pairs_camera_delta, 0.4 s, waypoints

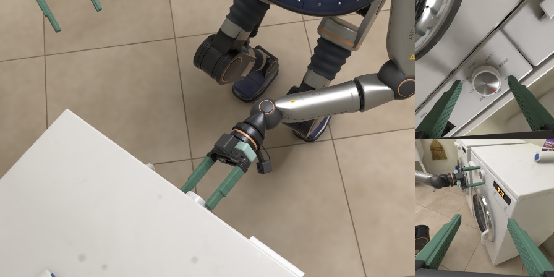R -262 -246 1180, 47 87 11, -86 48 -13, 80. L -20 114 1152, -62 72 -31, 60 17 -78, 80. Camera 1878, -3 -40 -92

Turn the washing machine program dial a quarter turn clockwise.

L: position x=-2 y=+7 z=-2 rotation rx=+0.1 ry=-0.5 rz=+0.2 grip=-52
